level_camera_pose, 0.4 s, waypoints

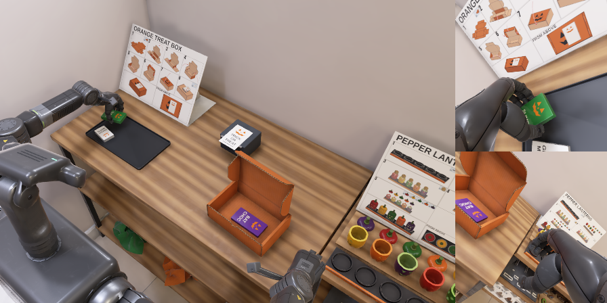R 184 1005 482, 9 98 15, 49 -18 85, 55, tips 15 12 124, 21 82 125, 4 82 126, -13 82 122, -27 85 109. L -465 1101 1222, 1 100 2, -36 2 -93, 47, tips 15 -12 125, 21 -74 125, 4 -74 126, -13 -74 121, -27 -70 109. Base. Camera 1958, 0 74 68, 100 1 0
R546751370509598515549482585055t500500500i500500500m500500500r500500500l500500500 L384775556501600502464502407047t500500500i500500500m500500500r500500500l500500500 B500500500

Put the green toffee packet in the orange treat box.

R546751370508598516549482585055m500500499l500499500 L409768527501600502455502411032t501480498i500510498m500505498r500502499
